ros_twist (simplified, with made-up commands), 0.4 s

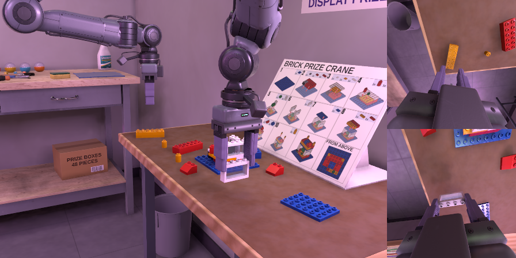R 367 -183 76, 0 0 -100, 95 32 0, 63. L 217 311 126, 0 0 -100, -3 -100 0, 30. Base. Camera 148 -866 332, 18 95 -25, 98 -18 1

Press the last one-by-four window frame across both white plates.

right_twist: {linear: {x: 0.022, y: 0.204, z: 0.083}, angular: {x: 0.00, y: -0.01, z: -0.03}}
right_gripper: {position: 0.053}
left_twist: {linear: {x: 0.000, y: 0.000, z: 0.000}, angular: {x: 0.00, y: 0.00, z: 0.00}}
left_gripper: {position: 0.030}
cmd_vel: {linear: {x: 0.000, y: 0.000}, angular: {z: 0.000}}
